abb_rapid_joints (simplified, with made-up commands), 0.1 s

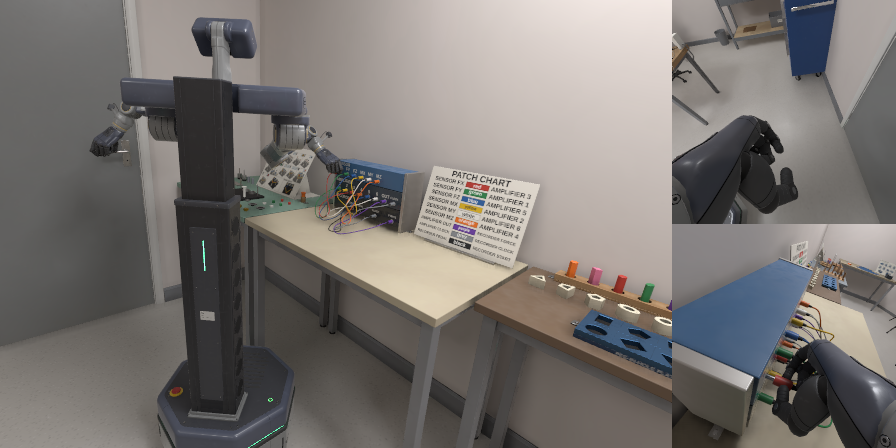R joints -19 72 54 48 -96 -100 115, 592 -355 192, 23 -28 -93, -71 -70 4, 1, tips 18 36 105, 18 58 107, 6 45 63, -10 43 55, -22 42 50. L joints 4 104 97 85 57 54 -100, 351 635 247, 34 28 -90, 85 -49 17, 11, tips 17 -28 107, 17 -66 107, 6 -43 74, -10 -41 66, -22 -39 59. Torso joints 610. Base. Camera -1150 -421 496, 95 3 -30, 5 -100 6
T_ROB_R: MoveAbsJ [-19.4,71.5,54.0,47.9,-96.1,-99.6,115.1], v10, fine, tool0;
T_ROB_R: g_MoveTo 0.6;
T_ROB_R: Set_thumb [18.2,36.2,105.2];
T_ROB_R: Set_index [18.4,58.3,107.0];
T_ROB_R: Set_middle [6.4,45.2,62.9];
T_ROB_R: Set_ring [-9.8,43.2,55.4];
T_ROB_R: Set_little [-21.9,41.8,50.4];
T_ROB_L: MoveAbsJ [3.9,103.5,97.1,84.6,56.7,54.5,-99.6], v10, fine, tool0;
T_ROB_L: g_MoveTo 11.3;
T_ROB_L: Set_thumb [16.8,-28.3,106.6];
T_ROB_L: Set_index [17.4,-65.8,107.4];
T_ROB_L: Set_middle [6.2,-43.4,74.0];
T_ROB_L: Set_ring [-9.8,-40.5,65.7];
T_ROB_L: Set_little [-21.6,-39.4,59.2];
Set_torso [609.7];
Set_base [0.0,0.0,0.0];

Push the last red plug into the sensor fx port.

T_ROB_R: MoveAbsJ [-18.1,72.2,53.9,45.9,-96.0,-99.4,115.8], v80, fine, tool0;
T_ROB_R: g_MoveTo 0.0;
T_ROB_R: Set_thumb [21.3,56.2,93.2];
T_ROB_R: Set_index [22.5,39.3,95.1];
T_ROB_R: Set_middle [6.4,44.4,62.5];
T_ROB_R: Set_ring [-10.3,43.3,55.5];
T_ROB_R: Set_little [-21.4,41.5,50.2];
T_ROB_L: MoveAbsJ [3.8,103.5,97.0,84.6,56.6,54.5,-99.5], v10, fine, tool0;
T_ROB_L: Set_thumb [16.9,-28.4,106.6];
T_ROB_L: Set_index [17.2,-65.6,107.2];
T_ROB_L: Set_middle [6.1,-43.7,74.6];
T_ROB_L: Set_ring [-9.9,-40.6,65.1];
T_ROB_L: Set_little [-21.5,-38.9,59.4];
